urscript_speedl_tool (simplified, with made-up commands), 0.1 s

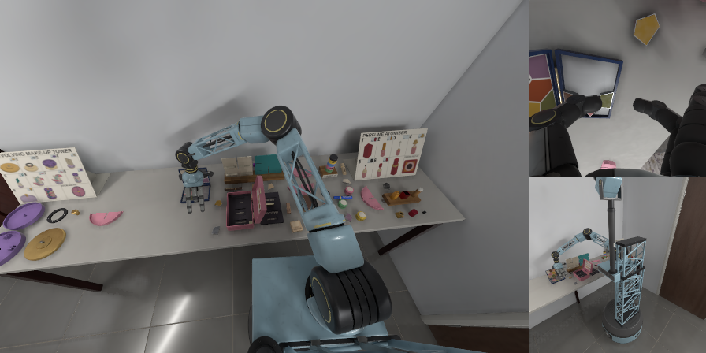R -381 835 549, -10 98 -17, 25 -14 -96, 48, tips 0 -37 158, 30 124 158, 0 35 160, -30 124 157. Base. Camera 1704, 0 78 63, 100 0 0

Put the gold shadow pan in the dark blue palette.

speedl(in_tool([0.045, 0.038, -0.011, -0.22, 0.12, -1.50]), a=5)
rq_move(174)
set_thumb([0.000, 0.000, 0.000])
set_index([0.000, 0.000, 0.000])
set_middle([0.000, 0.000, 0.000])
set_ring([0.000, 0.000, 0.000])
set_base([0.000, 0.000, 0.00])
